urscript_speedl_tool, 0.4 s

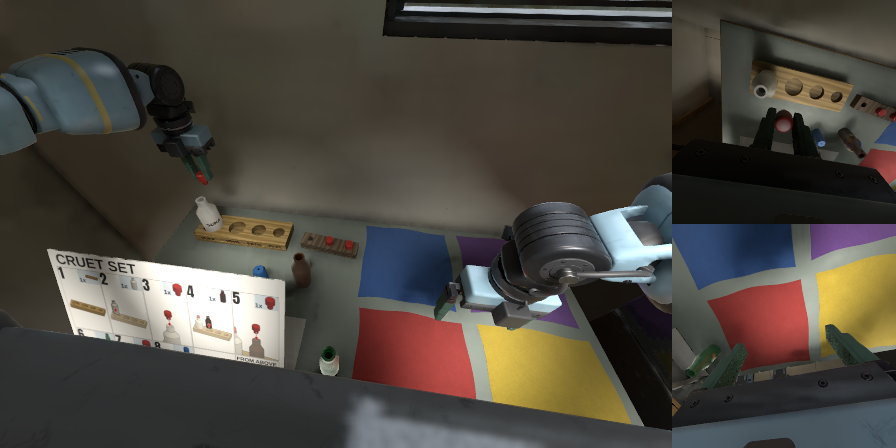R 241 423 165, 0 100 0, 99 0 -14, 110. L -339 377 510, 2 100 0, 99 -2 -15, 23. Base. Head 8 48. Camera 1406, 0 74 67, 100 0 0

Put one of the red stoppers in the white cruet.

speedl(in_tool([0.000, 0.000, 0.000, 0.00, 0.00, 0.00]), a=5) # right
rq_move(0) # right
speedl(in_tool([0.000, -0.098, 0.004, 0.00, 0.00, 0.00]), a=5) # left
rq_move(254) # left
set_base([0.000, 0.000, 0.000])
set_head([0.00, 0.00])
